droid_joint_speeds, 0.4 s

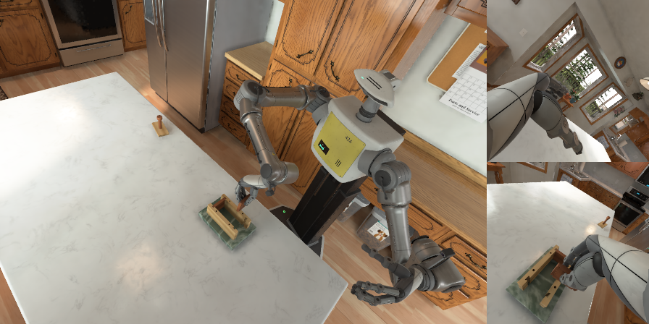R joints 100 25 -86 91 -105 99 -30, 575 36 1093, 13 16 -98, 48 -87 -8, 7, tips 17 40 135, 25 64 134, 6 63 132, -12 61 131. L joints 4 47 47 135 77 -63 88, 502 458 1361, 56 -83 -4, -83 -56 -6, 104, tips 9 10 133, 25 -112 135, 7 -113 135, -11 -113 131. Torso joints 809. Base. Camera 989 485 1959, -43 -54 -73, -87 45 18

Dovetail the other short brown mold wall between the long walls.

[-0.02, -0.33, -0.01, -0.55, -0.03, -0.03, -0.04, 1.00, 0.000, 0.000, 0.000, 0.000, 0.000, 0.000, 0.000, 0.000, 0.000, 0.000, 0.000, 0.000, 0.00, 0.00, 0.00, 0.01, 0.00, 0.00, 0.01, 0.00, 0.000, 0.000, 0.000, 0.000, 0.000, 0.000, 0.000, 0.000, 0.000, 0.000, 0.000, 0.000, 0.000, 0.000, 0.000, 0.000]
